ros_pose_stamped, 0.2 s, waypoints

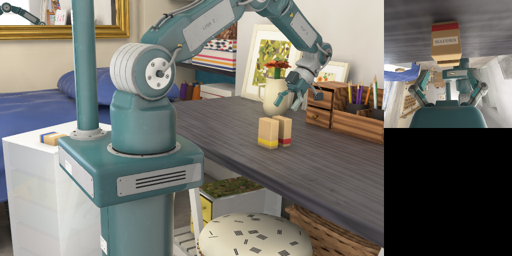R 530 100 860, -60 1 -80, -5 -100 2, 70. Base. Camera -381 -885 1126, 50 83 -25, 86 -51 1
pose: {position: {x: 0.5297, y: 0.0998, z: 0.8598}, orientation: {x: 0.948, y: -0.026, z: -0.316, w: 0.001}}
gripper: {position: 0.0700}
base: {forward: 0.0000, left: 0.0000, turn_left: 0.000}

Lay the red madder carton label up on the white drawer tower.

pose: {position: {x: 0.5292, y: 0.1000, z: 0.8531}, orientation: {x: 0.948, y: -0.027, z: -0.317, w: -0.002}}
base: {forward: -0.0001, left: 0.0000, turn_left: 0.000}
